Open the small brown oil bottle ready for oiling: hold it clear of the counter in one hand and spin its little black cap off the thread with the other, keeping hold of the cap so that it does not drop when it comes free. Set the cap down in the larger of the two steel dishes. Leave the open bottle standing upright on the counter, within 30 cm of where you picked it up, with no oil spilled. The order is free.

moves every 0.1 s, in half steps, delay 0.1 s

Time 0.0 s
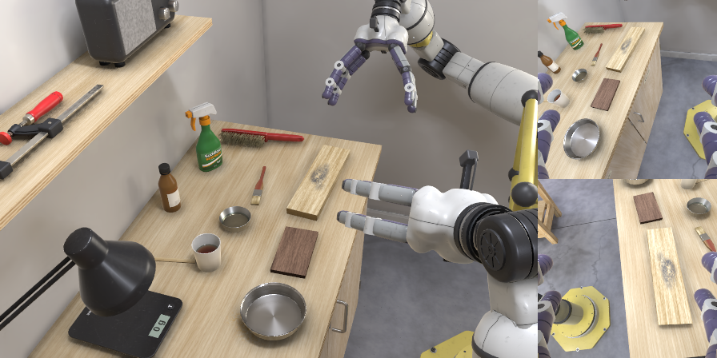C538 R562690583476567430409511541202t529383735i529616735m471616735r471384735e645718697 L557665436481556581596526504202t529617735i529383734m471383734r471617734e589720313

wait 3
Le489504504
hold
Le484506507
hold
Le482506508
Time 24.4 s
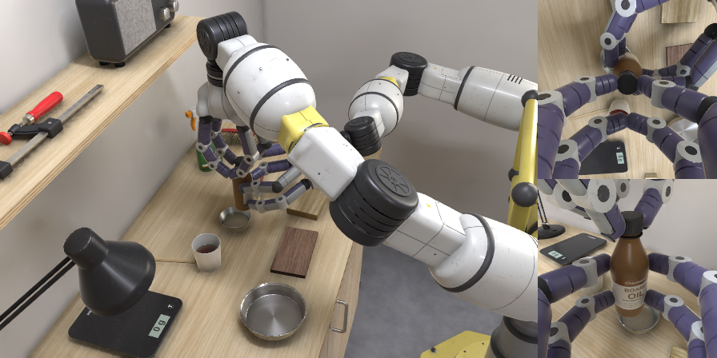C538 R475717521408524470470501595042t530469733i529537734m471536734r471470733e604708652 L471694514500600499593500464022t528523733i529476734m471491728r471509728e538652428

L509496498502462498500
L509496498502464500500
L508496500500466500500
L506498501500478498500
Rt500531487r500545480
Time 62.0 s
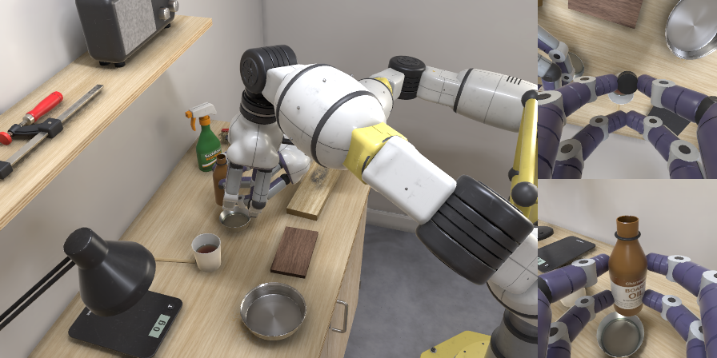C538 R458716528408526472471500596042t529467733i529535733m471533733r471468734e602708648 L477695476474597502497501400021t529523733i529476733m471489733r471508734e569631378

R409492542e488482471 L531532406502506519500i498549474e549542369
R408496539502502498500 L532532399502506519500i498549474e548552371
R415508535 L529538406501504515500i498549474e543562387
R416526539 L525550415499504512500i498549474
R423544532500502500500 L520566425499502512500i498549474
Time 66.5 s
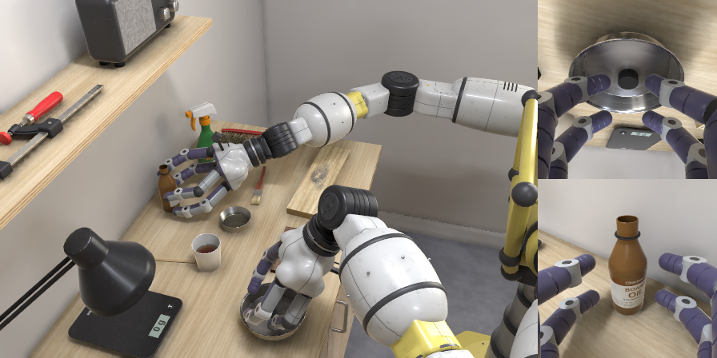C538 R421736543408528473471499596086t529444734i529556734m471555734r471444735e595716633 L487737442450586504491500400046t529536735i529464735m471465734r471536735e572683330

R531484509 L500468500e493504505
R554466516 L506442499e495494505
R573454522 L511420496e501480506
R581440524 L521410490e509468506
R581438524 L532408484e514470503
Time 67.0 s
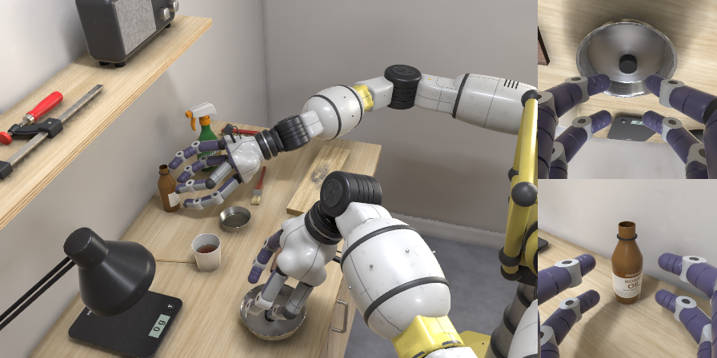C538 R434727547408528473472499596086t529444734i529555734m471555734r471444735e602712648 L489723441450586505491501400046t529536735i529464735m471464734r471536735e572680331

R575430520 L539410480e516472499
R571428520 L544416477
R560436517 L539430480
R543454511 L530450486
R521476507 L514474493
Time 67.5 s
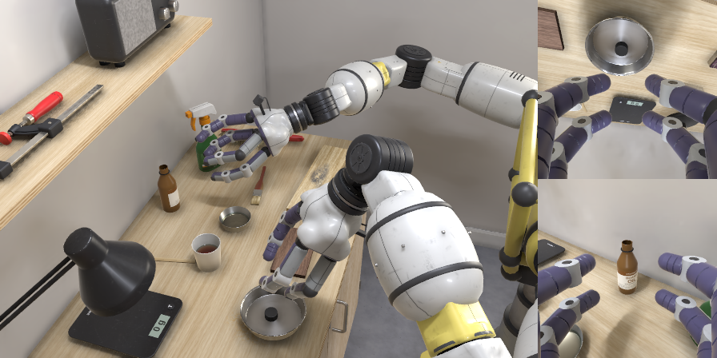C538 R453710553408528473472499596085t529444734i529555734m471555734r471444735e610703661 L499701436449586506491501400046t529536735i529464735m471464734r471536735e576677329

R508492502 L505490497
hold
hold
hold
hold
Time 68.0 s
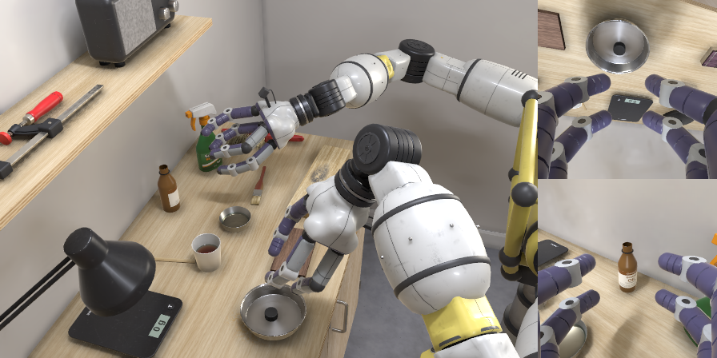C538 R454708553408528473471499596085t529444734i529555734m471555734r471444735e611702662 L500699435450586504491500400046t529536735i529464735m471464734r471536735e576675330

hold
hold
hold
hold
hold
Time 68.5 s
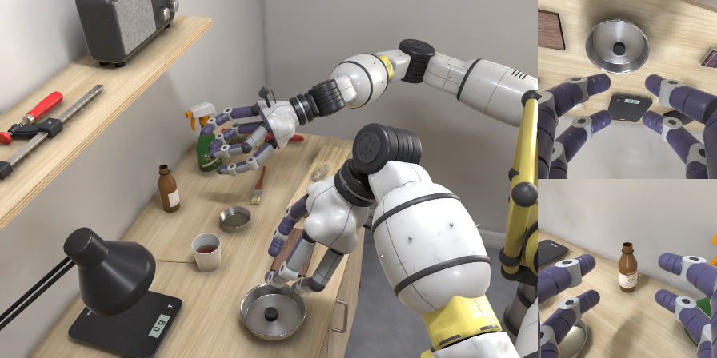C538 R454708553408528473471499596085t529444734i529555734m471555734r471444735e611701662 L500699435450586504491500400046t529536735i529464735m471464734r471536735e576675330

hold
hold
